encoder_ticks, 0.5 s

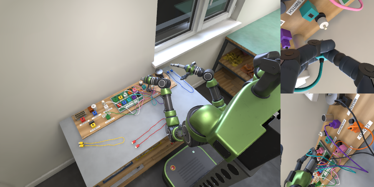R joints 2 -2 136 39 -50 144, 580 -146 1028, 74 26 -62, -51 -39 -77, 126, tips 0 -75 146, 12 74 146, -12 74 146. L joints -22 18 103 130 64 77, 706 74 946, 69 -9 -72, 56 70 44, 0, tips 0 2 142, 12 2 142, -12 -17 148. Torso joints 537. Base. Camera -55 610 1995, 51 -33 -79, -56 -83 -2
2072,2023,3596,2495,1482,3685,126,0,-75,146,12,74,146,-12,74,146,1795,2253,3217,3524,2775,2923,0,0,2,142,12,2,142,-12,-17,148,537,0,0,2048

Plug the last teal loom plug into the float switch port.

2072,2022,3597,2496,1482,3685,126,0,-75,145,12,74,146,-12,74,146,1855,2355,3071,3708,2892,2911,0,0,-28,119,12,20,130,-12,20,128,537,0,0,2048
